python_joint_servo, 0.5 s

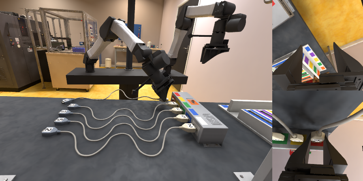R joints 40 53 70 22 61 -34, 460 113 41, 7 69 -72, -99 12 2, 30. L joints -15 16 79 84 91 44, 372 356 226, 1 2 -100, -86 51 0, 75. Camera 991 -138 300, -91 19 -37, 18 98 6
right.servo_j([0.695, 0.924, 1.224, 0.390, 1.065, -0.588])
right.gripper.move(0.030)
left.servo_j([-0.266, 0.285, 1.376, 1.466, 1.588, 0.775])
left.gripper.move(0.075)

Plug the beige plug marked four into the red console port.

right.servo_j([0.701, 0.964, 1.162, 0.404, 1.051, -0.588])
right.gripper.move(0.020)
